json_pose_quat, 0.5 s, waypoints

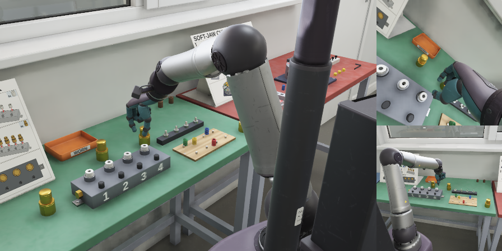R 582 117 100, -1 0 -100, 94 35 -1, 15, tips 15 26 124, 15 69 126, 7 43 74, -10 40 66, -21 39 59. Base. Camera -397 541 644, 77 -47 -44, -51 -86 2
{"arm": {"position": [0.582, 0.117, 0.100], "rotation": [0.003, -0.569, -0.822, 0.003], "gripper": 0.015, "thumb": [0.015, 0.026, 0.124], "index": [0.015, 0.069, 0.126], "middle": [0.007, 0.043, 0.074], "ring": [-0.010, 0.040, 0.066], "little": [-0.021, 0.039, 0.059]}, "base": [0.000, 0.000, 0.000]}

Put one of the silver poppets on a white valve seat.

{"arm": {"position": [0.642, -0.003, 0.069], "rotation": [0.000, -0.656, -0.755, 0.002], "index": [0.014, 0.068, 0.126], "middle": [0.007, 0.044, 0.073], "ring": [-0.010, 0.040, 0.065]}}
